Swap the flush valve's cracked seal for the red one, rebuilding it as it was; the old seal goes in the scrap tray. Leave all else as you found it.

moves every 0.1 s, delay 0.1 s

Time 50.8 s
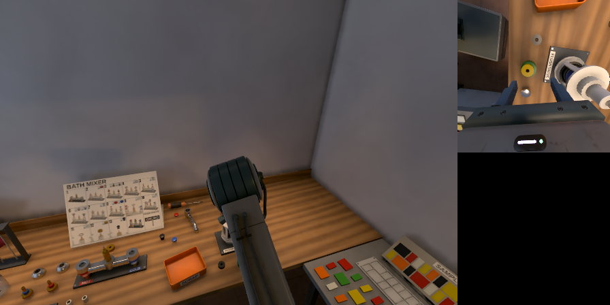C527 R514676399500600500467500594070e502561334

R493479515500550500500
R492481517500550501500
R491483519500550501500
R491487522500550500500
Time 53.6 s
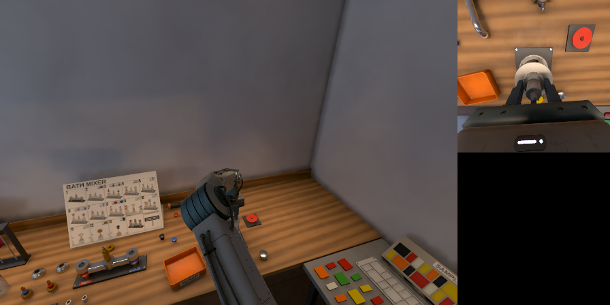C527 R504675423500600500585500552042e489583343

R498500500500446500500e509491500
R498500500501446500500
R498500500501446500500
R498500500500446500500
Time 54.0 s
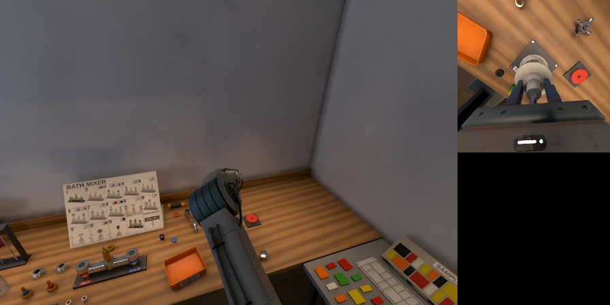C527 R504675423500600500523500597042e494580344

R498500500500446501500
R497500499500447501500
R497499499500447501500
R498499499500446501500
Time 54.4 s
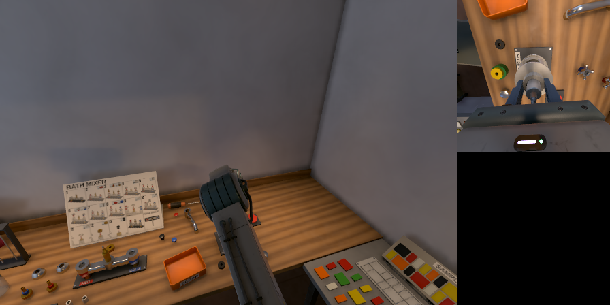C527 R504675423501600500439501579042e500577345

R498499499500446501500
R498499498500446500500
R498499498500446500500e512494501
R499499498500446500500
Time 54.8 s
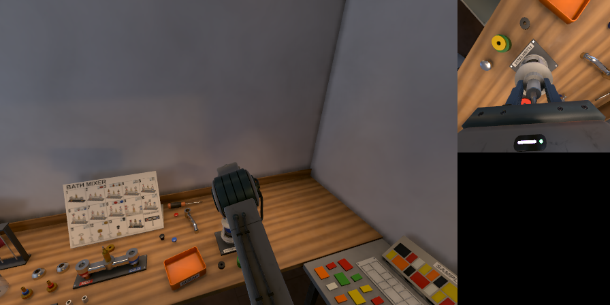C527 R503675423501600500402501521042e506575346

R499499498500446500500
R499499498500447500500
R500499498500447500500
R500499498500446500500
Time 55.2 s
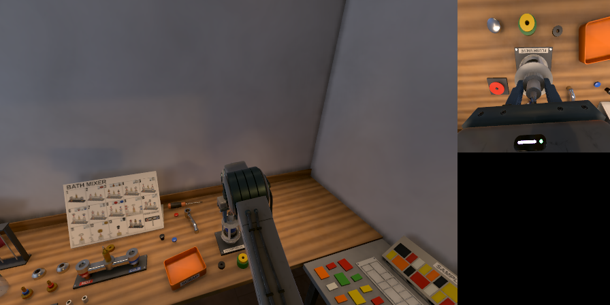C527 R503675423500600500422500438042e513573347

R500499498500446500500
R501499499500447500500
R502499499500447500500
R502499499501446500500
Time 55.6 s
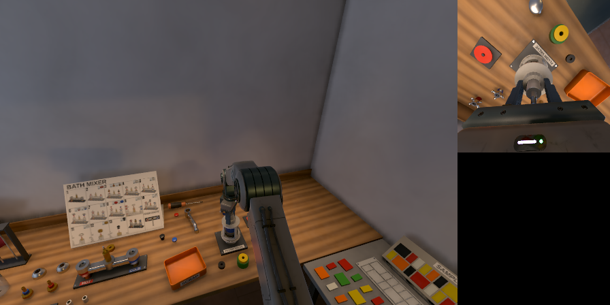C527 R503675423500600500480500402042e520573348

R502499499501446500500
R502499500501447500500e513499501
R502498500501447500500
R502498500501447500500
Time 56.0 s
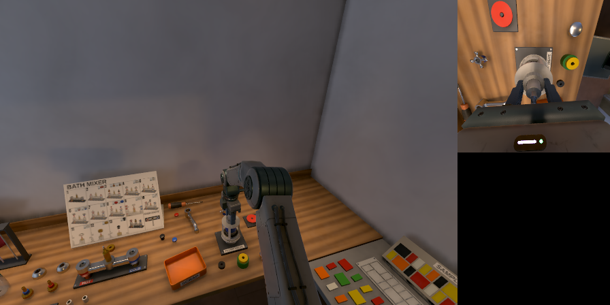C527 R503675422500600499564499423042e526574349

R502498501501447500500
R502497501501447500500
R502497501501447500500
R502497501501449500500
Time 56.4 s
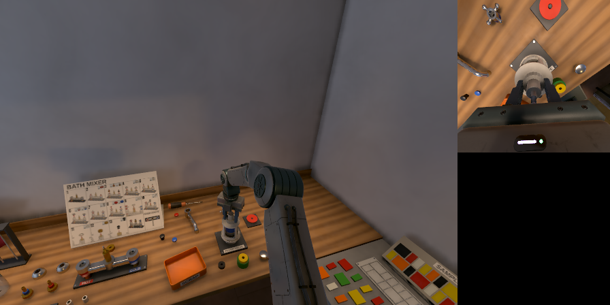C527 R503674422500600499598500482042e532575350

R502496501501458500500
R501496501501469500500
R501498501501483500500
R500502500500494500500
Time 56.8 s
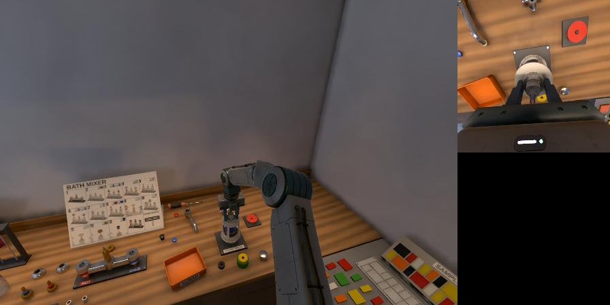C527 R503673423500600500596500529042e536576351

hold
hold
R500489500
R500475500
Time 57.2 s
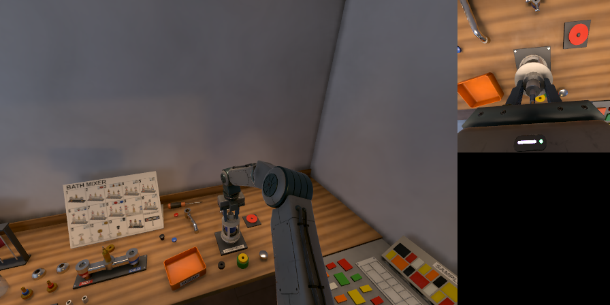C527 R503672423500600500595500530042e536575351

R500460500
R500452499500502500500
R500446499500508501500
R500445500500516501500
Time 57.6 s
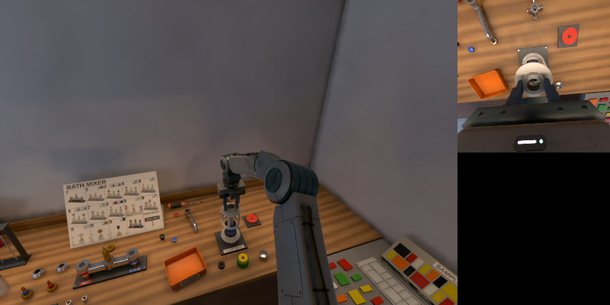C527 R503648423499600501598500522042e536567345

R500446500499528500500
R501449500499538500500
R508460501500540500500
R518474504500540500500
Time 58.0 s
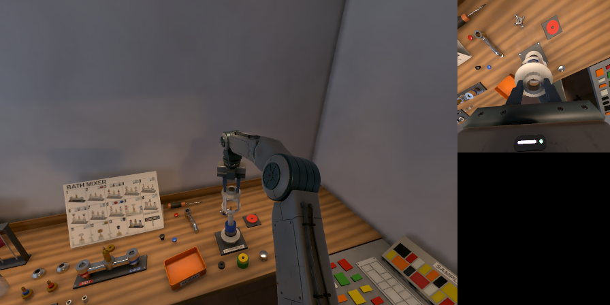C527 R505630423500600501597500475042e533561340

R530493507499544500500
R538508509499549500500
R541519510500553500500
R541524509500554500500
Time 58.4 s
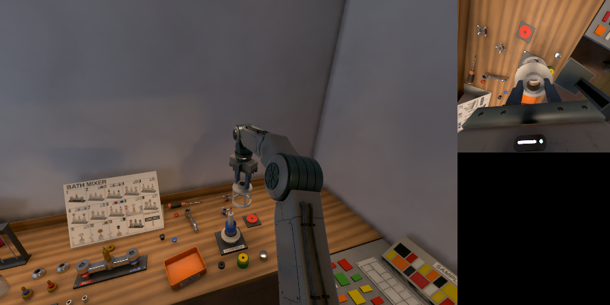C527 R522632427500600500548500412042e535562341

R540528509500554500500
R538530509500554500500
R537532508500554500500
R536533508500554500500
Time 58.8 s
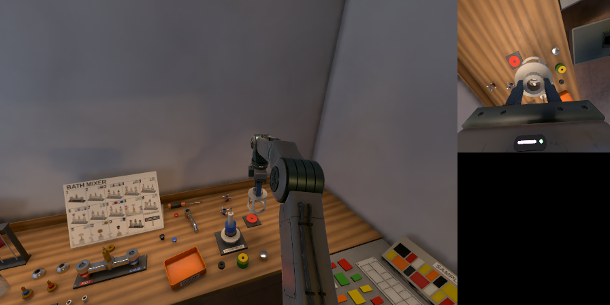C527 R538645431500600500469500405042e539566345

R535534508500554500500
R534535508500554500500
R534536508500554500500
R533538507500553500500
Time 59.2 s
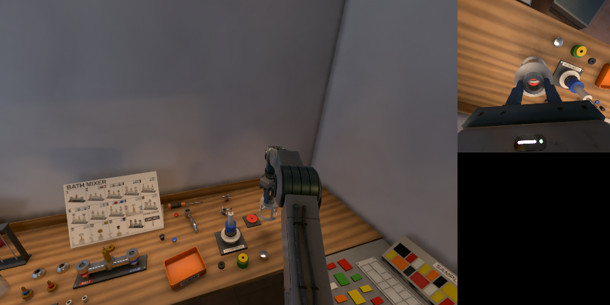C527 R553660434500600500410500457042e541575350

R532541507500550500500
R531543507500545500500
R527545506500534500500
R521544505500521500500
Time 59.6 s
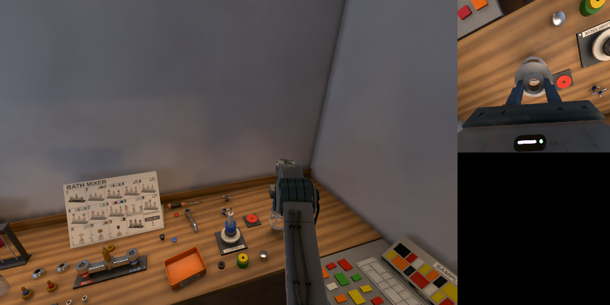C527 R564676437500600500401500511042e545589356

R511536503500510500500
R504526501
R501515500
R500508499
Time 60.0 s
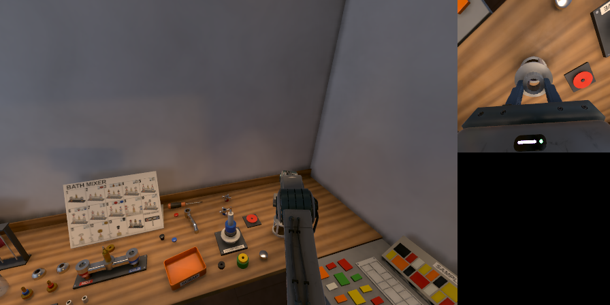C527 R567688438500600500402500520042e547598359

hold
R500502499500500500500
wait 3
R500501500500500500520
hold
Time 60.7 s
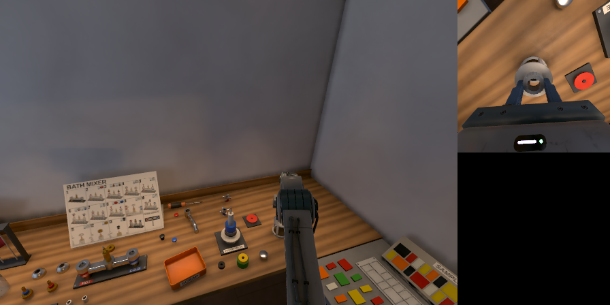C527 R567688438500600500402500520044e547598359

hold
hold
R499499500
R499490499
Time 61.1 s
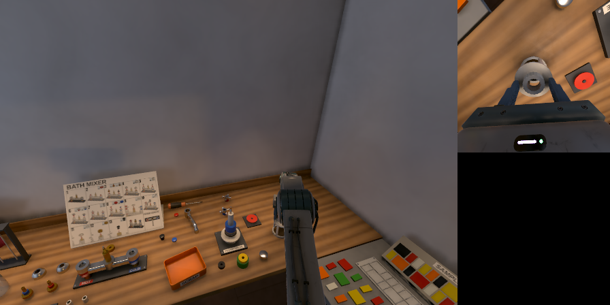C527 R567688438500600500402500520062e547597359

R497480498501500500500
R489472493504499499500
R478471486507497499516
R468476481512495498500
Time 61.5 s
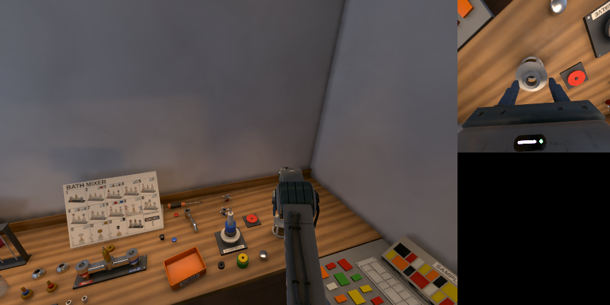C527 R562678434501600506402500518064e543583354

R463485478515494498500
R460493478516494498500
R459499478517493498500
R460503477517493498500
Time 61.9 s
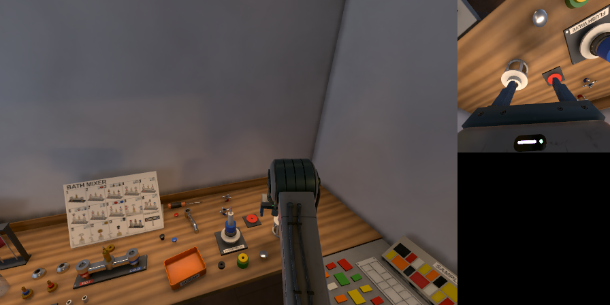C527 R546673425502595530400500508078e534562341

R460505476516493499500
R459507478516493500500
R459509481517492500500
R459511483517492501500
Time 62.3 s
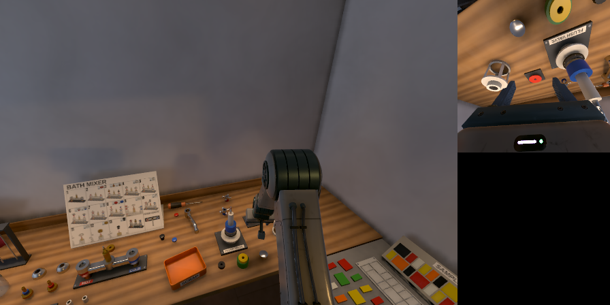C527 R528675416499585553400500497078e531554334

R459513487516492501500
R458515494515492501500
R457517502513492502500
R466515516509494502500
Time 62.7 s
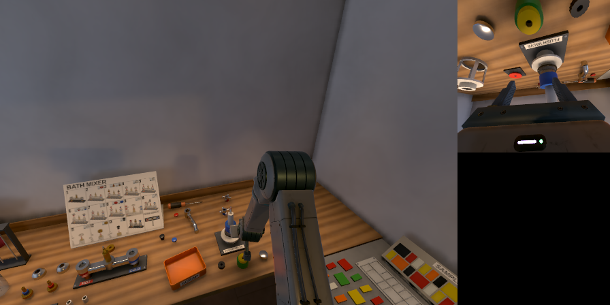C527 R510681412490571569401500485078e528559339

R478513527505496501500
R488509527
R494506520
R498502512
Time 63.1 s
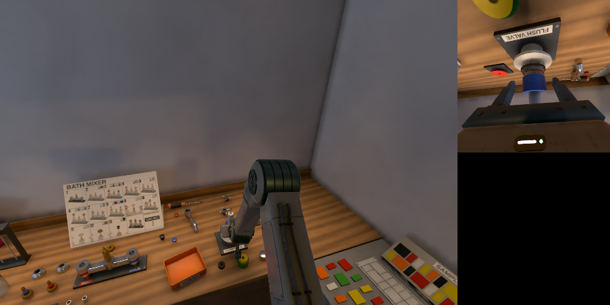C527 R503685423487568572402500481078e525567345

R500502507
hold
R500501501
R500500500500500500468
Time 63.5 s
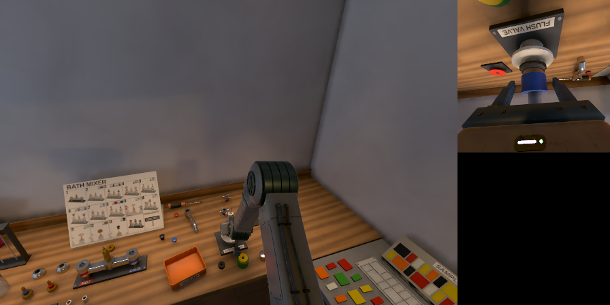C527 R503685424487568572402500482077e525568345

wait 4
R500501500500500500494
hold
hold
R500490500
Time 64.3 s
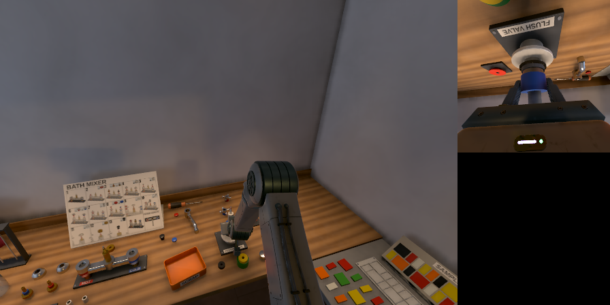C527 R503685424487568572402500481051e525567345

R500476500
R500461500
R500451499
R500446499
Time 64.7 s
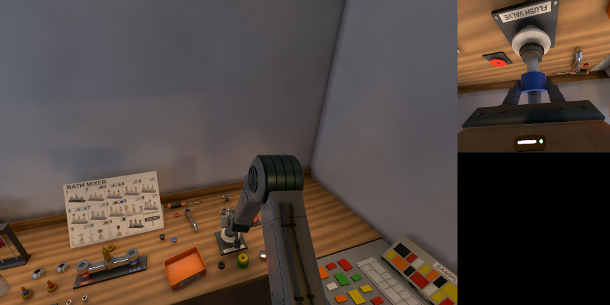C527 R503670424487568572402500481051e525557336

R501446500
R502454501
R506465501500501500500
R520483501500504500500
